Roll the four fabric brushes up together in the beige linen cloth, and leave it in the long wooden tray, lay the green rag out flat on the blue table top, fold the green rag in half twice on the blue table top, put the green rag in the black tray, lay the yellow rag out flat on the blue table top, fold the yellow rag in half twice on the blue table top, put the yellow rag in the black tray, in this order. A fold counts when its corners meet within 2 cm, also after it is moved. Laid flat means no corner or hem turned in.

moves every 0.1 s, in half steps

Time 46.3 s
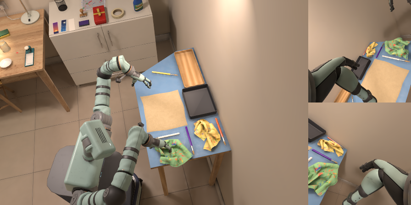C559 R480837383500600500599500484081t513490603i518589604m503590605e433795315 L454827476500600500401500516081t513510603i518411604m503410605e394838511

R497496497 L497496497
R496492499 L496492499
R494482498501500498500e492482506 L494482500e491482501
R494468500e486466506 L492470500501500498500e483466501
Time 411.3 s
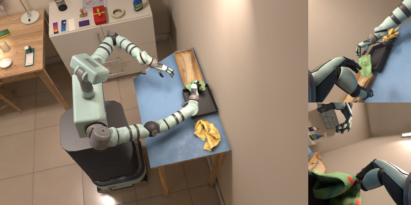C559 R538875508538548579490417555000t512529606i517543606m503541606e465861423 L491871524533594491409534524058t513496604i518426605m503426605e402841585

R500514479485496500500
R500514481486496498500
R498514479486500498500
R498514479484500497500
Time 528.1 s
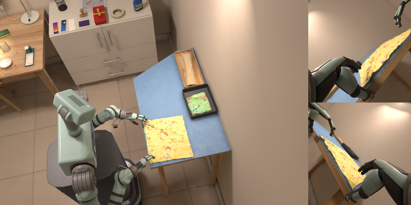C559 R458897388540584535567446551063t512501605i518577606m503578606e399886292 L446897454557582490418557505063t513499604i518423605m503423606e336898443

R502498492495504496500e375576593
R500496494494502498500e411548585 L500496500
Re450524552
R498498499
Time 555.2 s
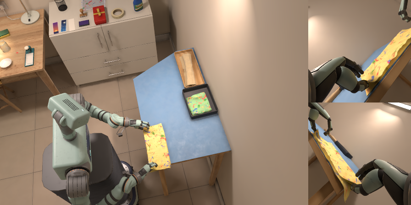C559 R465897379549579537564439547022t513522604i518556605m504556605e373901311 L454897443561579498421561502022t513478604i518444605m504444605e351899486

R494498498 L494498498
R492496498 L490496497
R488496498 L488496498
R484498497 L484498497
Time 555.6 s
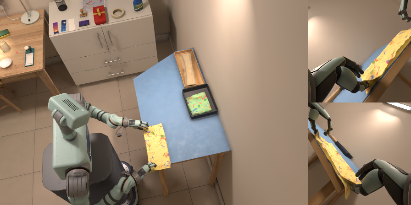C559 R463897379549579537564439547022t513522604i518556605m504556605e372901311 L452897443561579498421561502022t513478604i518444605m504444605e350899486

R482498497 L482498497
R480498496 L482496497
R480498496 L480498496
R482498497 L482498497
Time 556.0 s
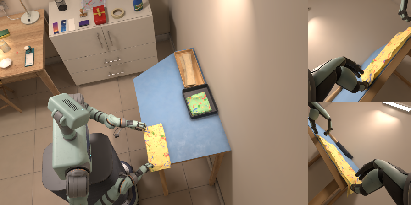C559 R459897378549579537564439547022t513522604i518556605m504556605e368900310 L448897442561579498421561502022t513478604i518444605m504444605e346899485

R486494498 L486496498
R490494499 L490496499
hold
R498498499
L498496499
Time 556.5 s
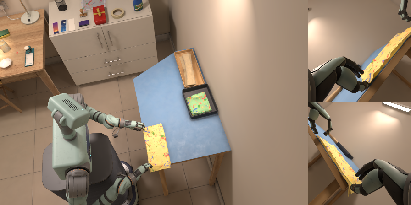C559 R458897378549579537564439547022t513522604i518556605m504556605e366900310 L447897442561579498421561502022t513478604i518444605m504444605e344898485

hold
R499498497501498498500t500495500i500505500m500505500 L501492498499502502500t499506500i500494500m500494500
R497498495501496498500t500489500i500511500m500511500 L506482495500506506500t499511500i500488500m500488500
R499498491501492498500t500484500i500516500m500516500 L513474492500512513500t500516500i500484500m500484500
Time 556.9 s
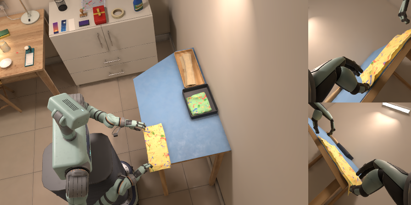C559 R457897377549579538562438548030t513518604i518560605m504561605e366899308 L447895441560580497420560504031t513482605i518439605m504439605e347898486

R499500489501488498500 L519468487501516517500t500518500i500482500m500482500e564502510
R499502489503486497500 L520466483503520518500t500517500i500484500m500484500e568508492
R498502487503484497500 L521468479505522518500e576504497
R498500487503484497500 L524470478504524520500e590494507
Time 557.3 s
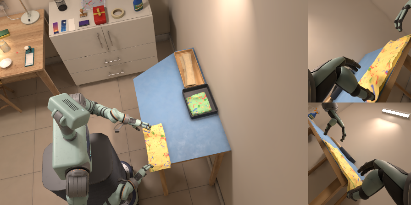C559 R457898375546577545555436554054t513506604i518573605m504573605e371893296 L452889437545589490414546519072t512503605i518418605m504418605e362899487

R499500489503484497500 L524474476504524520500e593484512
R500502494503484497500 L525478474507524519500e591478512
R500500494503484497500 L527480473509524518500e588474507
R497500495503484497500 L528482471509524518500
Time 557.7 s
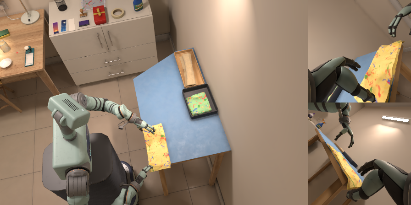C559 R458899373542575551548434558055t513506604i518573605m504573605e379884283 L457885432532594489413534536074t512504605i518418605m504418605e382895489

R499502496503484497500 L529484469510524516500
R501502498505484497500 L529484467510524516500
R501502498505484497500 L529486467512524514500
R503504499505486497500 L529488467513524512500
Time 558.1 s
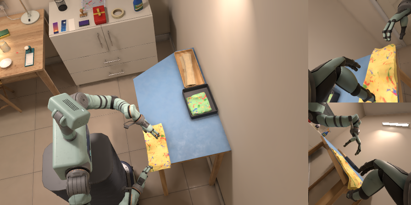C559 R458900373537572559538430561055t513506604i518573605m504573605e392872274 L465882424517598494419518556074t512504605i518418605m504418605e400886488

R504504499503486499500 L528488465513524512500
R504502499503484499500e578432485 L528490465515524513500
R505502497505484497500 L526492464515522511500
R508502496505486497500 L525494462515522511500
